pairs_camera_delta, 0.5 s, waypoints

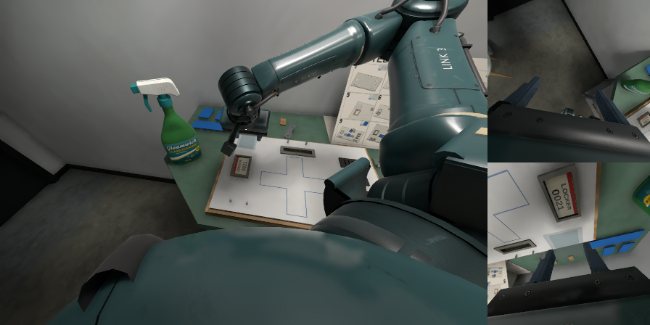R 13 -81 481, 9 19 98, -98 -15 12, 55. L -448 9 135, -30 30 90, 78 -47 42, 105. Base. Head -31 49. Camera 418, 0 -65 -76

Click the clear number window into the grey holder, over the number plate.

R: position x=-27 y=+72 z=-24 rotation rx=-0.2 ry=+1.4 rz=-3.6 grip=-13 | L: position x=+0 y=+0 z=+0 | base forward=+0 left=+0 turn_left=+0.0
